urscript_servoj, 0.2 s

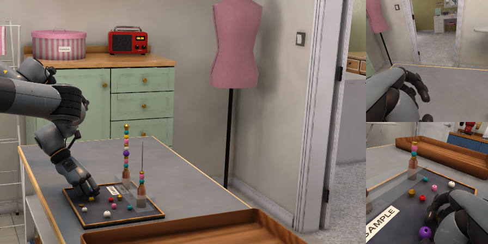R joints 81 12 -96 76 -124 96 -4, 502 40 16, 41 11 -91, 17 -99 -4, 15, tips 17 25 108, 26 68 109, 6 44 75, -13 40 66. L joints 48 111 -72 138 33 -34 122, 530 293 213, 26 -42 -87, -86 -51 -1, 10, tips 17 -28 107, 26 -64 109, 6 -44 75, -13 -40 66. Torso joints 708. Base. Camera 78 -1494 640, 42 88 -23, 90 -43 4
servoj([1.4192, 0.2090, -1.6726, 1.3329, -2.1726, 1.6713, -0.0696]) # right
rq_move(216) # right
set_thumb([0.017, 0.025, 0.108]) # right
set_index([0.026, 0.068, 0.109]) # right
set_middle([0.006, 0.044, 0.075]) # right
set_ring([-0.013, 0.040, 0.066]) # right
servoj([0.8436, 1.9406, -1.2480, 2.4057, 0.5703, -0.5921, 2.1298]) # left
rq_move(230) # left
set_thumb([0.017, -0.028, 0.107]) # left
set_index([0.026, -0.064, 0.109]) # left
set_middle([0.006, -0.044, 0.075]) # left
set_ring([-0.013, -0.040, 0.066]) # left
set_torso([0.708])
set_base([0.000, 0.000, 0.0000])

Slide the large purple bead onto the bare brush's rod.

servoj([1.4139, 0.2042, -1.6769, 1.3255, -2.1765, 1.6653, -0.0679]) # right
set_ring([-0.013, 0.040, 0.067]) # right
rq_move(229) # left
set_index([0.025, -0.064, 0.109]) # left
set_middle([0.006, -0.044, 0.074]) # left
set_base([0.000, 0.000, 0.0003])
